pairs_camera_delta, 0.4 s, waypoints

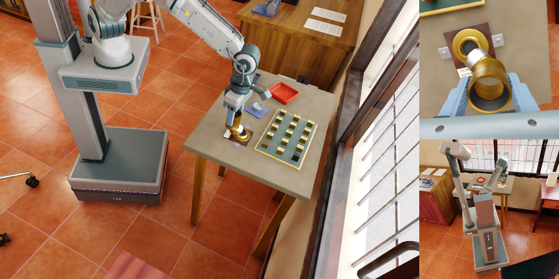R 84 -76 919, -8 67 74, -55 58 -59, 49. Base. Camera 1516, 9 -67 -73

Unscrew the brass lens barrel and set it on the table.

position x=-72 y=+24 z=-3 rotation rx=-0.2 ry=+2.1 rz=+2.9 grip=-10 | base forward=+0 left=+0 turn_left=+0.0
